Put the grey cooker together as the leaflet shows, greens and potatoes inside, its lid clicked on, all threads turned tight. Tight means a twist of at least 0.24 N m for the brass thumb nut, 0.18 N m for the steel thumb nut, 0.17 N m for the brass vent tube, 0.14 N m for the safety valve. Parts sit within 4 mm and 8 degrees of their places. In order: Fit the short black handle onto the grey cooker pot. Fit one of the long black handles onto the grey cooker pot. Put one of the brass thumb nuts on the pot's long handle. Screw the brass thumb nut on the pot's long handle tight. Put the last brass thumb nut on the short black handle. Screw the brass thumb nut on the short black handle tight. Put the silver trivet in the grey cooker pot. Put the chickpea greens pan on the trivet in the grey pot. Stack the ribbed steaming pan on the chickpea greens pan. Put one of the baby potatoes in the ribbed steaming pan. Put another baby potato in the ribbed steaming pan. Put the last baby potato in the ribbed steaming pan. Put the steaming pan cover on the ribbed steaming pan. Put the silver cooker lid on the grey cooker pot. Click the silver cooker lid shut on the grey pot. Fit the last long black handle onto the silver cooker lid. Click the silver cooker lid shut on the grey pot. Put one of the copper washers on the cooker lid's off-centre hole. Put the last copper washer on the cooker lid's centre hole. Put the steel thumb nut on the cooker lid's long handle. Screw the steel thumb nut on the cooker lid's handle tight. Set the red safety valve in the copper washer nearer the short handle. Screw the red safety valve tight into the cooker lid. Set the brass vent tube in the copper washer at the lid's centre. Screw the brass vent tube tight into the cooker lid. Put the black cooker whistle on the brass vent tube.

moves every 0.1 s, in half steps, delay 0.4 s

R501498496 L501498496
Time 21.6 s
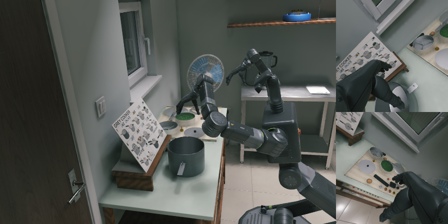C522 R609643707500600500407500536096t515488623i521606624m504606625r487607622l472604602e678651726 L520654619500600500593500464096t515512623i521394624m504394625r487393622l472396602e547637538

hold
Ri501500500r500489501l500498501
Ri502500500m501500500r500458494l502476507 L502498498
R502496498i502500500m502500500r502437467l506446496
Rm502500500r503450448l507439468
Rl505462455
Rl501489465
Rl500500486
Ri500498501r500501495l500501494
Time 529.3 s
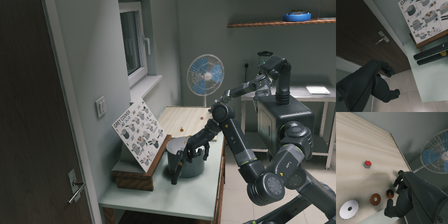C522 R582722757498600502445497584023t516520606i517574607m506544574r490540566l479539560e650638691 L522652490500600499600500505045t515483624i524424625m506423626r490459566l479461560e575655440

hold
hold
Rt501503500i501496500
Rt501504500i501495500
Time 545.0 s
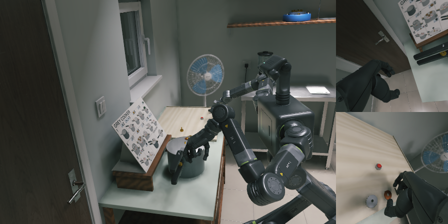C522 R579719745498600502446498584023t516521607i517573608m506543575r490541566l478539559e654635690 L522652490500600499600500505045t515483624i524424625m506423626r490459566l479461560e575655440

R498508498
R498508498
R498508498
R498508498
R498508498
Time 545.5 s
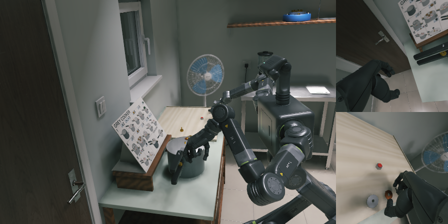C522 R579720745498600502446498584023t516521607i517573608m506544575r490541566l478539559e654636690 L522652490500600499600500505045t515483624i524424625m506423626r490459566l479461560e575655440

R500508498
R500508498
R500506498
hold
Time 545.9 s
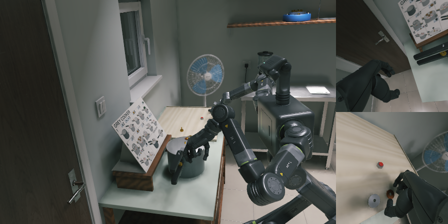C522 R579722745498600502446498584023t516521607i517573608m506544575r490541566l478539559e653636690 L522652490500600499600500505045t515483624i524424625m506423626r490459566l479461560e575655440

hold
hold
Rt501505500i500495500
hold
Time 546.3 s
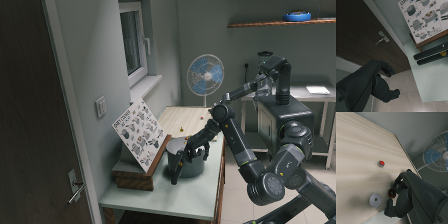C522 R579724745498600502446498584023t516521607i517573608m506544575r490541566l478539559e652637691 L522652490500600499600500505045t515483624i524424625m506423626r490459566l479461560e575655440

Ri501495500
Rt500502500i500495500
Ri501495500
Rt500502500i500495500
Rt501503500i501495500
Rt500500499i500499499
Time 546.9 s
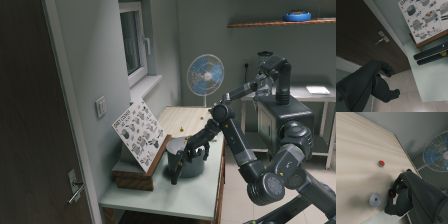C522 R579724745498600502446498584016t517525607i517569608m506543575r490541566l478539559e652637691 L522652490500600499600500505045t515483624i524424625m506423626r490459566l479461560e575655440

Rt500503498i501497498m500500498r500500499l501500499
Ri501496498m500500497r500500497l501500497
Rt500504498i501495498m500500497
Rm500500497r500500497l500500497
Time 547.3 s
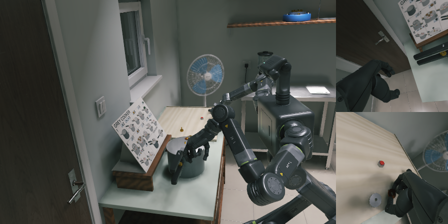C522 R579724745498600502446498584013t517526607i517564608m506543575r490541566l478539559e652637691 L522652490500600499600500505045t515483624i524424625m506423626r490459566l479461560e575655440

Rm500500497r500500497l500500498
Rm500500497l500500498
Rm500500497r499500497l500501498
hold
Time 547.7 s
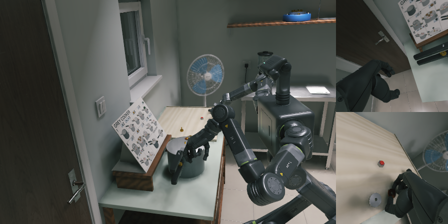C522 R579724745498600502446498584012t517527607i518565608m506544572r491541563l479539557e652637691 L522652490500600499600500505045t515483624i524424625m506423626r490459566l479461560e575655440

Rm500500497r500501498l500501498
R498494498
R498480498
R497460494m500501499r499501499l500501499
R488444470502492500500
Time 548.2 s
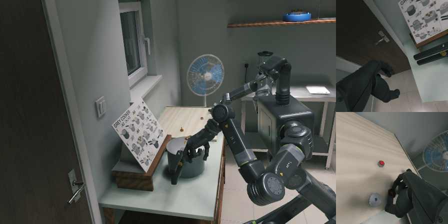C522 R579724745498600502446498584012t518527607i518565608m506544567r490540559l479540554e652637691 L522652490500600499600500505045t515483624i524424625m506423626r490459566l479461560e575655440

R476438442500484500500
R463448418500476498500e524490489
R457464403500474498500e515496492
R452472395500472500500e509498495
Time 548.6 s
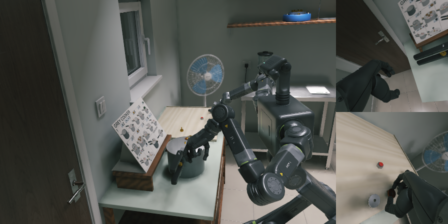C522 R579721745498600502446498584012t518527607i518565608m506544565r490541558l478541552e654636690 L522652490500600499600500505045t515483624i524424625m506423626r490459566l479461560e575655440

R454474395498470500500e502496498
R452472395498470500500e498498502
R454474395498470500500e489500505
R454476395498470500500e483504508
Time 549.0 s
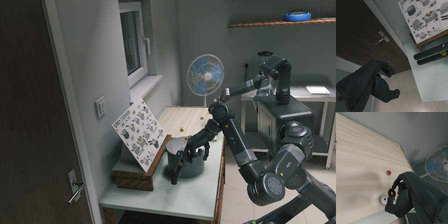C522 R572711730498600502435497576013t518527607i518565608m506545565r489542557l478541552e658633688 L522652490500600499600500505045t515483624i524424625m506423626r490459566l479461560e575655440

R454474395500470500500e479506509
R452474395500472500500e472508512
R454474395498472500500e464510515
R454474395498470500500e455514516
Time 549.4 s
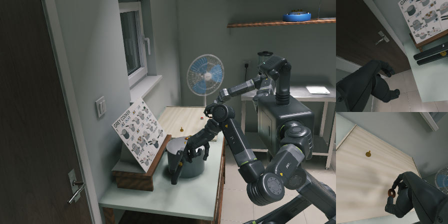C522 R563706708498600502420498560013t518527607i518565608m506545565r489542557l478541552e658633688 L522652490500600499600500505045t515483624i524424625m506423626r490459566l479461560e575655440

R454474395500470500500
R454476395500470498500
R453474397498472500500
R454474395498470500500
